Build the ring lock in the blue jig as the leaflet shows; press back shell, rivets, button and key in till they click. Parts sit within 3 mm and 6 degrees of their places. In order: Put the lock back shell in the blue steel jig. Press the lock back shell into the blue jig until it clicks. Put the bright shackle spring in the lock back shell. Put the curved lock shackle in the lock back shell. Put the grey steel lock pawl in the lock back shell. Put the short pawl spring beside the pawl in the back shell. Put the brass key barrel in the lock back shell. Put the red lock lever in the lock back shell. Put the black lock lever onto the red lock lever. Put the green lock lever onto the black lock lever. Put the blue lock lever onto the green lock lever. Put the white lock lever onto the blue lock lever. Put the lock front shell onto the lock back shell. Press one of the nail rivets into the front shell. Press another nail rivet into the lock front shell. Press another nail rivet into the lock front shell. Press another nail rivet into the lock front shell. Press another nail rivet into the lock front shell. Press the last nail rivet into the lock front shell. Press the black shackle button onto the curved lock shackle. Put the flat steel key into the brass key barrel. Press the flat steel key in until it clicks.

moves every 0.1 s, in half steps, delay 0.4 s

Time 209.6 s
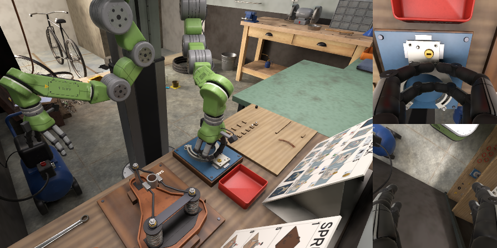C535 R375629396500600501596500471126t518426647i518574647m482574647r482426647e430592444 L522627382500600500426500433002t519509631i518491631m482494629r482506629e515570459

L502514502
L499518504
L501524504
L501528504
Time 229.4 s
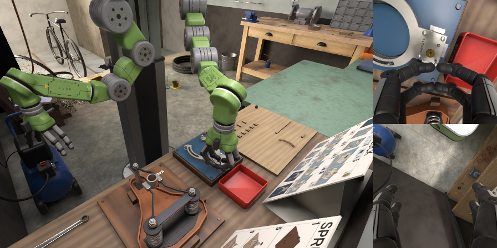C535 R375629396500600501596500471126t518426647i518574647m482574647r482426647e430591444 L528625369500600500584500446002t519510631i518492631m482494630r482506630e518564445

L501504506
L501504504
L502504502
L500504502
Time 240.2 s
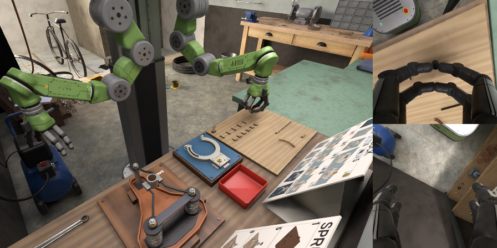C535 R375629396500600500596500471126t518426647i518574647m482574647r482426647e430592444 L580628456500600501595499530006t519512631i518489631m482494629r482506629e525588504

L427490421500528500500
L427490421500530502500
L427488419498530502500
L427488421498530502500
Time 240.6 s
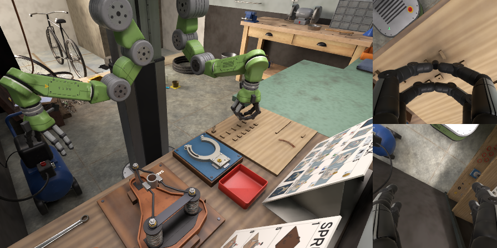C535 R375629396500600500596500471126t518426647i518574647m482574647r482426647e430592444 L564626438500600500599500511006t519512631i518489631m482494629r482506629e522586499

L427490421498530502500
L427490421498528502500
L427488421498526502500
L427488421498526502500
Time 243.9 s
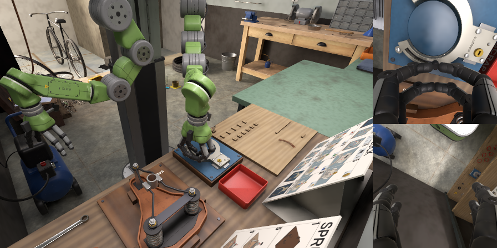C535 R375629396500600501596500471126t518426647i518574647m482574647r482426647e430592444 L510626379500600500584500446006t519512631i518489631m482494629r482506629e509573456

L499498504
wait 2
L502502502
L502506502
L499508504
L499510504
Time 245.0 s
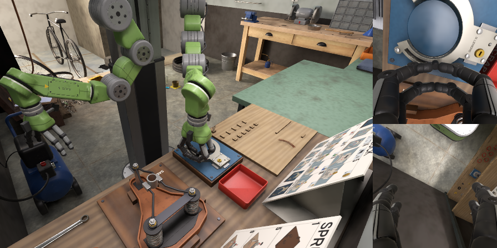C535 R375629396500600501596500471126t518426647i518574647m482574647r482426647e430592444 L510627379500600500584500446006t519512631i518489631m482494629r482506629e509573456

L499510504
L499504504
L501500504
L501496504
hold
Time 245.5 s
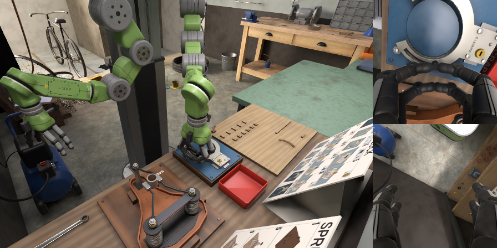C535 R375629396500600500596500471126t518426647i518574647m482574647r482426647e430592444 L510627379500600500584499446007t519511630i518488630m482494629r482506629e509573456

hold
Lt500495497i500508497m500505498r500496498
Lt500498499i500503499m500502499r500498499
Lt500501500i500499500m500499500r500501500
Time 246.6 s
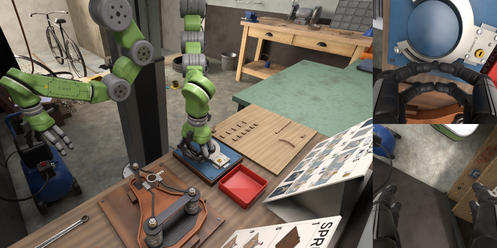C535 R375629396500600501596500471126t518426647i518574647m482574647r482426647e430592444 L510627379500600500584500446009t519512631i518488631m482493630r482508629e509573456

L499496504r500501500
L502484509r500501500
L506472518500502500500
L520474543500506500500
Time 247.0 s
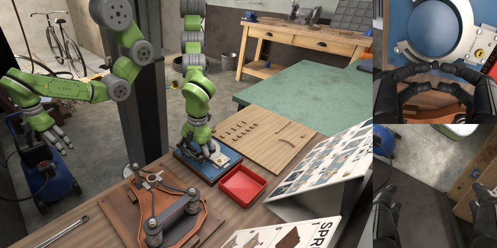C535 R375629396500600501596500471126t518426647i518574647m482574647r482426647e430592444 L510627379500600500584500446013t519515631i518486631m482486630r482513630e509573456

L534484571500508500500
L544494591502510500500
L549500598502514500500
L550504602502516500500
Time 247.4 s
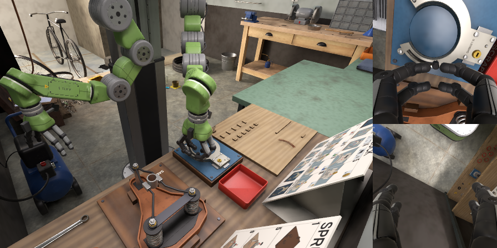C535 R375629396500600501596500471126t518426647i518574647m482574647r482426647e430592444 L510624381500600500584500445013t519515630i518486630m482486631r482514630e509573457

L548504602502516498500
L548504600502514498500
L547504596502514498500
L543508587504512501500
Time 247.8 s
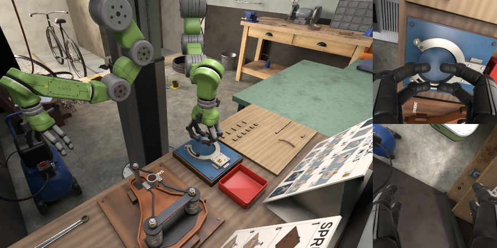C535 R375629396500600501596500471126t518426647i518574647m482574647r482426647e430592444 L519622398500600499579500439013t519515630i518486630m482486631r482514630e513579473

L535512575504508501500
L526522552502506498500
L516526530502504498500
L507520516
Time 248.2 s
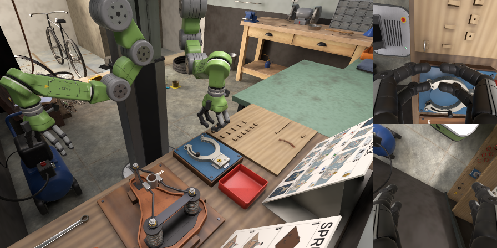C535 R375629396500600501596500471126t518426647i518574647m482574647r482426647e429592444 L530622420500600498572499430013t519515630i518486630m482486631r482514630e514583493

hold
hold
hold
L500502500500502500500m500499500r500501500
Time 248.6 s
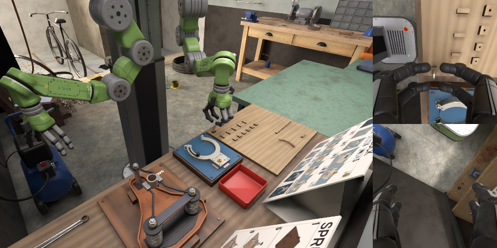C535 R375629396500600500596500471126t518426647i518574647m482574647r482426647e429592444 L535626431500600499568500427013t519515630i518486630m482486631r482514630e513585502

L500508500
L500512502
L502512502
L502514502
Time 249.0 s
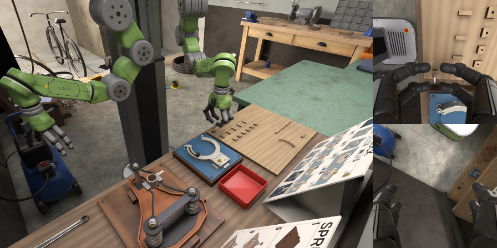C535 R375629396500600501596500471126t518426647i518574647m482574647r482426647e430592444 L536627432500600500568500427013t519515630i518486630m482486631r482514630e513585503

L500514502
L500512502
L500508502
hold
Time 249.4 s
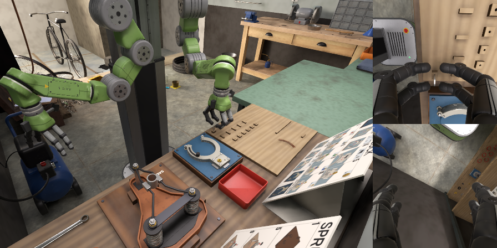C535 R375629396500600501596500471126t518426647i518574647m482574647r482426647e430592444 L536630432500600500567500426013t519515630i518486630m482485631r482515630e513586503

hold
hold
Lt500495500i500505500m500505500r500495500
hold
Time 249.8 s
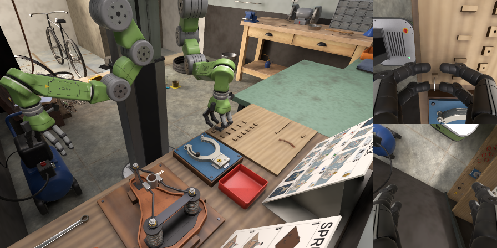C535 R375629396500600500596500471126t518426647i518574647m482574647r482426647e430592444 L535632432500600500567500426013t519515630i518486630m482485631r482515630e513588503

Li500505500m500505500r500495500
Lt500497500i500505500m500505500r500495500
Lt500497500i500505500m500505500r500495500
Lt500497500i500505500m500505500r500495500
Lt500496500m500502500r500498500
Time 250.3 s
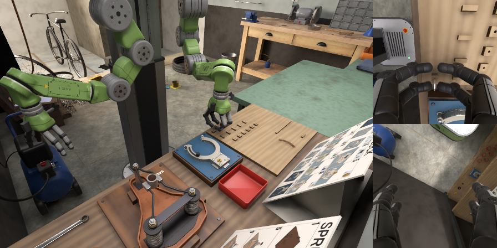C535 R375629396500600501596500471126t518426647i518574647m482574647r482426647e430592444 L535632432500600500567500426004t519510630i518490631m482489631r482511630e513588503

Lt499500500i500501499m500502499r500499499
L502492502t499499498i500503497m500504497r500496497
L502476500t500500498
L499466484i500503498r500496498
L497464454
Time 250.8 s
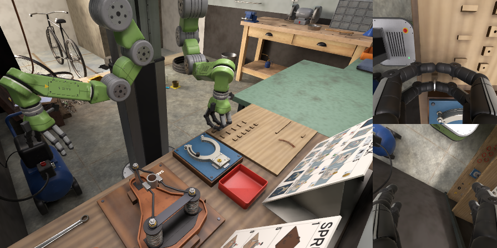C535 R375629396500600500596500471126t518426647i518574647m482574647r482426647e430592444 L535632432500600500567500426000t519507631i518494631m482492631r482507631e513588503

L497468428
L497476409
L498480402
Re500502500 L499480400e513464411
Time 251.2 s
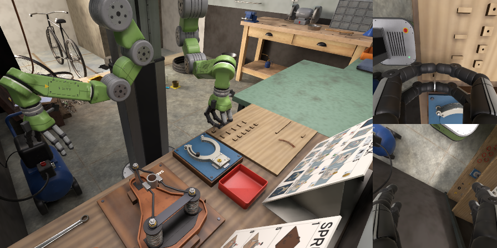C535 R375629396500600500596500471126t518426647i518574647m482574647r482426647e430592444 L536628430500600500567500426000t519508630i518495630m482493630r482507630e514586501

L498482403
L495482405
L496484411
L498490424
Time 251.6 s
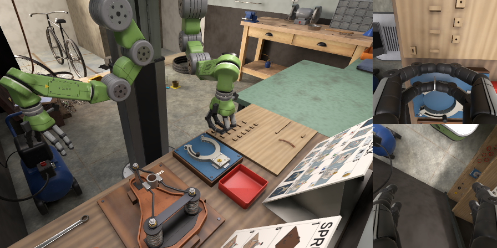C535 R375629396500600500596500471126t518426647i518574647m482574647r482426647e430592444 L535623411500600501567501426000t519508630i518495630m482493631r482507630e517580483

L498500440
L498512461
L498514479
hold
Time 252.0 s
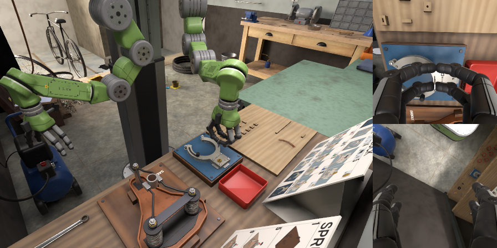C535 R375629396500600500596500471126t518426647i518574647m482574647r482426647e430592444 L534619390500600502567501426000t519508630i518495630m482493630r482507630e519571463

hold
L501502504
hold
hold
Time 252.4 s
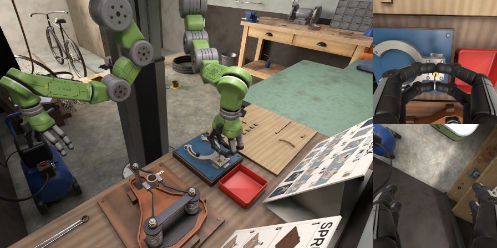C535 R375629396500600501596500471126t518426647i518574647m482574647r482426647e430592444 L534621380500600501567501426000t519508630i518495630m482493630r482507630e520567455

L500498502496502499500
L499504504486504489500
L499508506477504481500
L498508508482502486500
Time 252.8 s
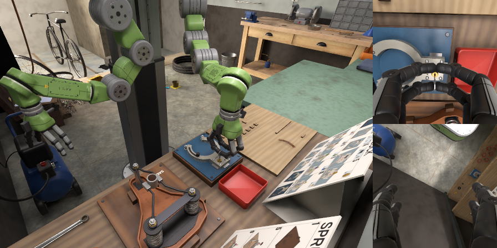C535 R375629396500600500596500471126t518426647i518574647m482574647r482426647e430592444 L534622380500600500567500426000t519508630i518495630m482493631r482507630e520568455

L499504506
L499504504
L497504504
L497500504502500502500
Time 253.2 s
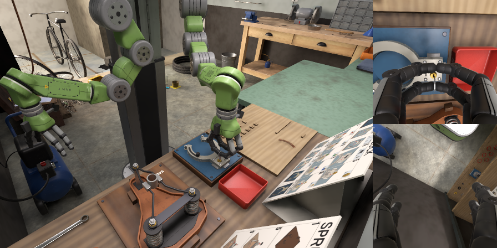C535 R375629396500600501596500471126t518426647i518574647m482574647r482426647e430592444 L534623380507599491565489425000t519508630i518495630m482493631r482507630e518574461

L499500506504500503500
L502500502507500506500
L504500499512500511500
L505502497512500511500
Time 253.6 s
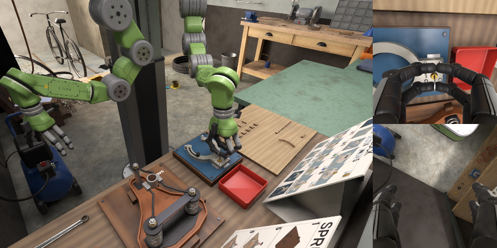C535 R375629396500600501596500471126t518426647i518574647m482574647r482426647e430592444 L533624380509599488565485425000t519508630i518495630m482493630r482507630e517576463

L505502497511500508500
Lm500503499r500497499
L502500502502500502500
hold
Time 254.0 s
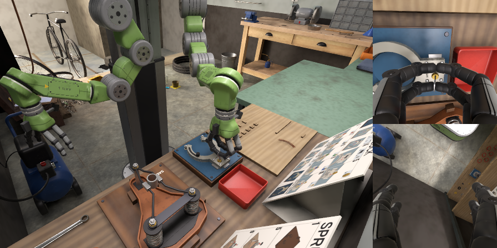C535 R375629396500600500596500471126t518426647i518574647m482574647r482426647e430592444 L534624380505600494565492425000t519508630i518495630m482493630r482507630e518573460

hold
hold
L500498502
L500496502
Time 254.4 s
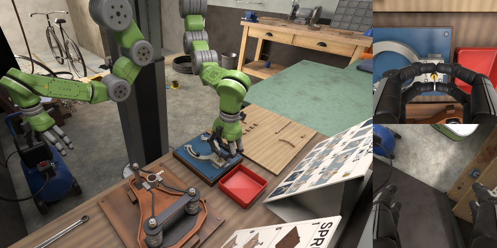C535 R375629396500600501596500471126t518426647i518574647m482574647r482426647e430592444 L534624380500600498566499424000t519508630i518495630m482493630r482507630e520569456

L499496504500498500500
L499496504498496502500
hold
hold
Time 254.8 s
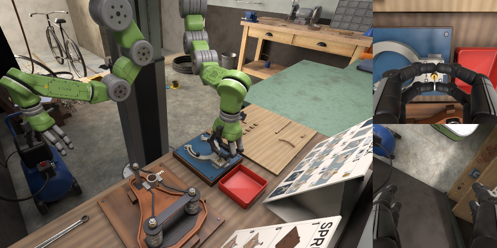C535 R375629396500600501596500471126t518426647i518574647m482574647r482426647e430592444 L534624380500600498566499424000t519508630i518495630m482493630r482507630e520569456

hold
hold
hold
hold
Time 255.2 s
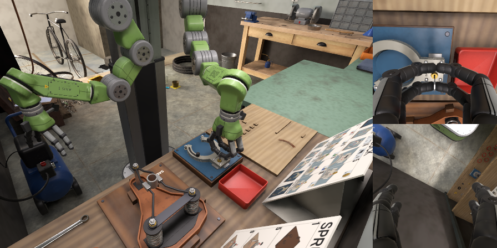C535 R375629396500600501596500471126t518426647i518574647m482574647r482426647e430592444 L534623380499600498567499426000t519508630i518495630m482493630r482507630e520570457

L502500502
L502502502
L500504502
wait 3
L499500504
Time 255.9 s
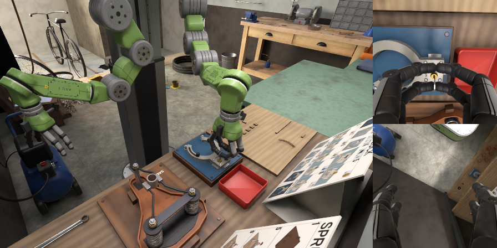C535 R375629396500600501596500471126t518426647i518574647m482574647r482426647e430592444 L534624380499600498567499426000t519508630i518495630m482493630r482507630e520570457

hold
L499500504
L499500504
hold
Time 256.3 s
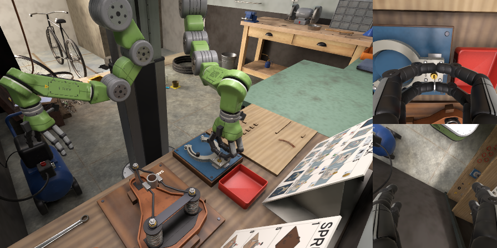C535 R375629396500600501596500471126t518426647i518574647m482574647r482426647e430592444 L534624380499600497567498426000t519508630i518495630m482493630r482507630e520570457

L499500504
L499502504
hold
hold
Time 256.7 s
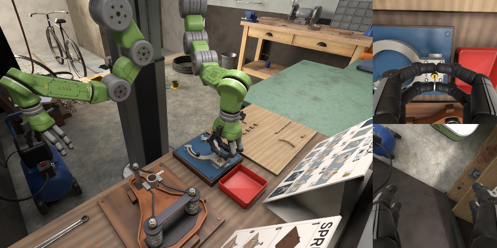C535 R375629396500600501596500471126t518426647i518574647m482574647r482426647e430592444 L534624380499600498567499426000t519508630i518495630m482493630r482507630e520570457

hold
hold
hold
hold
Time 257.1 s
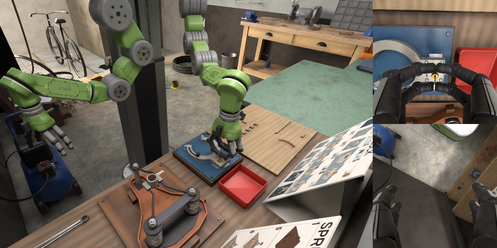C535 R375629396500600501596500471126t518426647i518574647m482574647r482426647e430592444 L534624380499600497567498426000t519508630i518495630m482493630r482507630e520570457

hold
L502500502
hold
L499498504
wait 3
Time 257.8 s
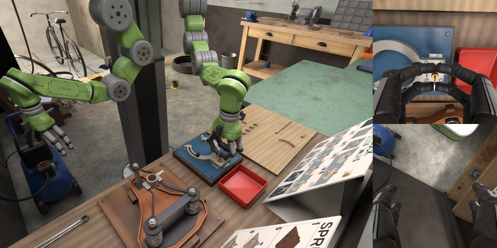C535 R375629396500600501596500471126t518426647i518574647m482574647r482426647e430592444 L534624380499600497567499426000t519508630i518495630m482493630r482507630e520570457

L502500502
L502502502
hold
L500502502
hold
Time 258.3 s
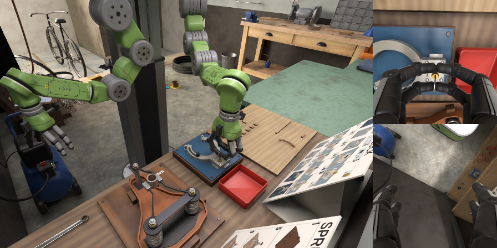C535 R375629396500600501596500471126t518426647i518574647m482574647r482426647e430592444 L534624380499600498567499426000t519508630i518495630m482493630r482507630e520570457

hold
L502500502
L502498502
hold
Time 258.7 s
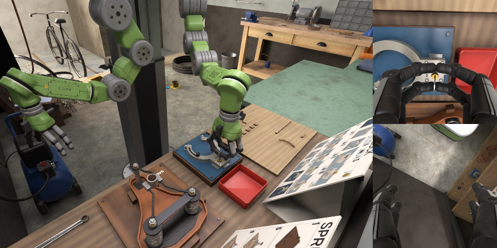C535 R375629396500600501596500471126t518426647i518574647m482574647r482426647e430592444 L534624380499600497567498426000t519508630i518495630m482493630r482507630e520570457

L500498502
hold
hold
hold
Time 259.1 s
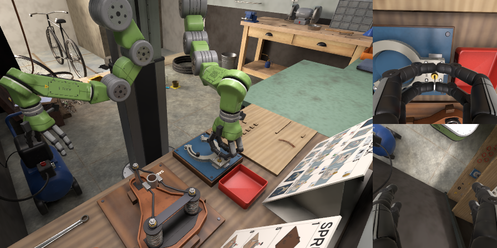C535 R375629396500600501596500471126t518426647i518574647m482574647r482426647e430592444 L534624380499600498567499426000t519508630i518495630m482493630r482507630e520570457

L502496502
hold
L500496502
hold
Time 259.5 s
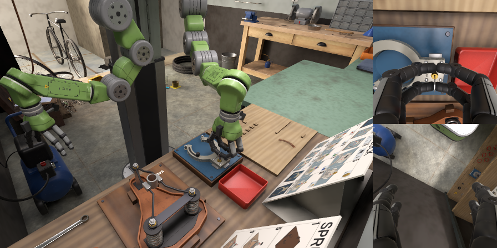C535 R375629396500600501596500471126t518426647i518574647m482574647r482426647e430592444 L534624380499600498567499426000t519508630i518495630m482493630r482507630e520570457

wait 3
L499500504
hold
L499500504
hold
L502502502
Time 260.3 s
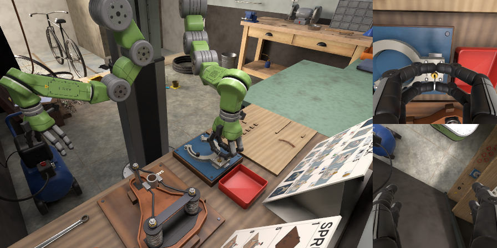C535 R375629396500600501596500471126t518426647i518574647m482574647r482426647e430592444 L534623380499600498567499426000t519508630i518495630m482493631r482507630e520570457

L502502502
hold
hold
L500502502505500503500
L500508500509500506500
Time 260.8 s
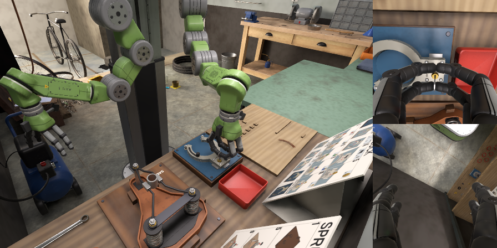C535 R375629396500600501596500471126t518426647i518574647m482574647r482426647e430592444 L534624380499600498567499426000t519508630i518495630m482493631r482507630e520570457

L502510500
L502508502
hold
L499498504
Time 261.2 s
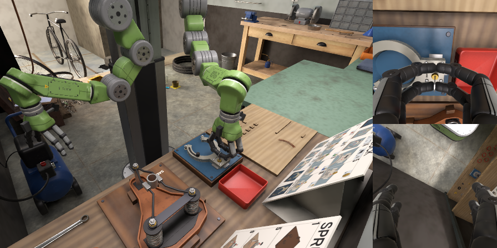C535 R375629396500600500596500471126t518426647i518574647m482574647r482426647e430592444 L534624380499600499567500426000t519508630i518495630m482493631r482507630e520569456

hold
hold
hold
hold
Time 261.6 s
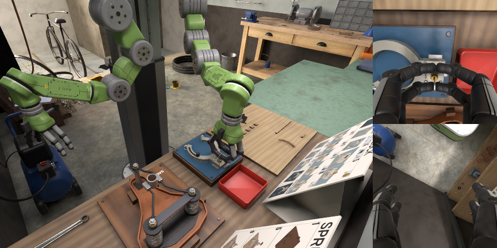C535 R375629396500600501596500471126t518426647i518574647m482574647r482426647e430592444 L534626380497600502567503426000t519508630i518495630m482493630r482507630e521568454

Lt499500500i500500499m500501499r500499499
Lt500502501i500496501m500498500r500502500
Lt500504501i500494501m500496500r500505500
Li500494501m500495501
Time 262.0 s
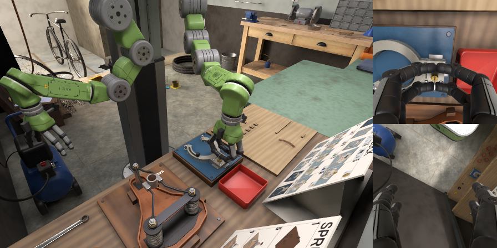C535 R375629396500600501596500471126t518426647i518574647m482574647r482426647e430592444 L534625380497600502567503426000t519508630i518495630m482493630r482507630e521568454

Lm500496500
L499496504m500498500
L499486504498500498500
L502478502
